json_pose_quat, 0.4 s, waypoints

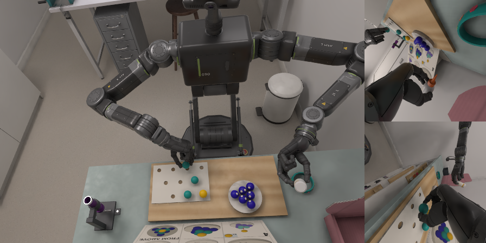R 453 -137 62, 53 11 -84, -20 98 0, 14, tips 15 26 124, 16 66 125, 7 45 63, -10 42 56, -22 42 51. L 569 229 163, 99 3 10, -6 91 41, 27, tips 15 -24 124, 23 -66 126, 7 -66 125, -10 -42 59, -21 -41 54. Base. Camera 845 -33 930, -56 -12 -82, -2 99 -13
{"right": {"position": [0.453, -0.137, 0.062], "rotation": [0.283, -0.098, 0.954, 0.030], "gripper": 0.014, "thumb": [0.015, 0.026, 0.124], "index": [0.016, 0.066, 0.125], "middle": [0.007, 0.045, 0.063], "ring": [-0.010, 0.042, 0.056], "little": [-0.022, 0.042, 0.051]}, "left": {"position": [0.569, 0.229, 0.163], "rotation": [0.722, 0.134, 0.659, 0.166], "gripper": 0.027, "thumb": [0.015, -0.024, 0.124], "index": [0.023, -0.066, 0.126], "middle": [0.007, -0.066, 0.125], "ring": [-0.010, -0.042, 0.059], "little": [-0.021, -0.041, 0.054]}, "base": [0.000, 0.000, 0.000]}

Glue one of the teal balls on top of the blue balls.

{"right": {"position": [0.496, -0.066, 0.105], "rotation": [0.298, -0.094, 0.949, 0.029], "gripper": 0.000, "thumb": [0.016, 0.037, 0.121], "index": [0.017, 0.054, 0.122], "middle": [0.007, 0.044, 0.063], "little": [-0.021, 0.042, 0.051]}, "left": {"position": [0.569, 0.230, 0.163], "gripper": 0.012, "thumb": [0.016, -0.030, 0.123], "index": [0.023, -0.061, 0.125], "middle": [0.007, -0.065, 0.126], "little": [-0.021, -0.040, 0.054]}}
